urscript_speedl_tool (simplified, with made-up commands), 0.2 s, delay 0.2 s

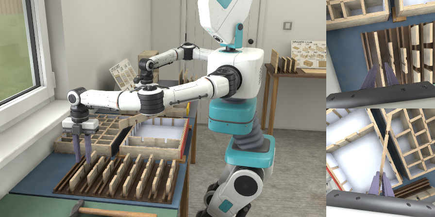R -81 564 1609, 1 100 0, -74 0 68, 9. L -314 598 1158, 0 100 -1, 99 0 -16, 30. Base. Camera 666, 0 32 95, 100 0 0

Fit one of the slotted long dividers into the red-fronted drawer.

right: speedl(in_tool([0.109, -0.068, -0.004, 0.00, -0.02, -0.71]), a=5)
right: rq_move(255)
left: speedl(in_tool([0.000, 0.000, 0.000, 0.00, 0.00, 0.00]), a=5)
left: rq_move(194)
set_base([0.000, 0.000, 0.00])
